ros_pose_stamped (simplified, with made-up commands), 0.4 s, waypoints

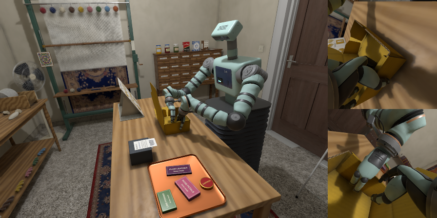R 513 73 89, 15 28 -95, 14 94 30, 43, tips 13 11 104, 17 57 104, 4 77 107. L 472 103 34, 25 31 -92, -7 95 30, 8, tips 13 -30 103, 17 -51 104, 4 -52 105. Base. Camera 788 999 576, -22 -90 -39, -96 26 -6
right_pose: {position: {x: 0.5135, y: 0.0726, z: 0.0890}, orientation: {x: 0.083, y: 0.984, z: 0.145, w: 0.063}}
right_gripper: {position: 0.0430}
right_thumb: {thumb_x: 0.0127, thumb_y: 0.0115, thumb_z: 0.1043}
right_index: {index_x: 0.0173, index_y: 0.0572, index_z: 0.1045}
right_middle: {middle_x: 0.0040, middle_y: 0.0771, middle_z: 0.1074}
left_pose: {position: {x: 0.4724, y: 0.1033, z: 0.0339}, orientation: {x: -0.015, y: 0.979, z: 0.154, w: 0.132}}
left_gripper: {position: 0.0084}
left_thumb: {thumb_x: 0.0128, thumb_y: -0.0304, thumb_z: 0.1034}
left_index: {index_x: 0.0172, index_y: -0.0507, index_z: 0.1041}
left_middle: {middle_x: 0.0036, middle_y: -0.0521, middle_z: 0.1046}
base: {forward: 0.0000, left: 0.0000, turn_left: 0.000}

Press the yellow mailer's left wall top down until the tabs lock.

right_pose: {position: {x: 0.5205, y: 0.0806, z: 0.1048}, orientation: {x: 0.051, y: 0.994, z: 0.074, w: 0.058}}
right_gripper: {position: 0.0425}
right_thumb: {thumb_x: 0.0128, thumb_y: 0.0114, thumb_z: 0.1043}
right_index: {index_x: 0.0178, index_y: 0.0656, index_z: 0.1049}
right_middle: {middle_x: 0.0032, middle_y: 0.0686, middle_z: 0.1050}
left_pose: {position: {x: 0.4728, y: 0.1036, z: 0.0326}, orientation: {x: -0.015, y: 0.979, z: 0.157, w: 0.133}}
left_gripper: {position: 0.0070}
left_thumb: {thumb_x: 0.0135, thumb_y: -0.0314, thumb_z: 0.1035}
left_index: {index_x: 0.0171, index_y: -0.0490, index_z: 0.1041}
left_middle: {middle_x: 0.0036, middle_y: -0.0523, middle_z: 0.1046}
base: {forward: 0.0001, left: 0.0001, turn_left: 0.000}
